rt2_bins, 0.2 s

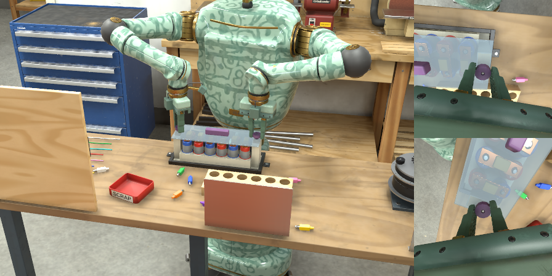R 400 -111 117, 0 0 -100, 67 74 0, 25. L 342 150 117, 0 0 -100, -6 100 0, 27. Base. Camera 1737 624 917, -79 -37 -49, -42 91 -1

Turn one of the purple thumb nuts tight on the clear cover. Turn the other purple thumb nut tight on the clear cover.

0 127 128 128 128 128 37 254 128 128 128 128 128 41 254 128 128 128
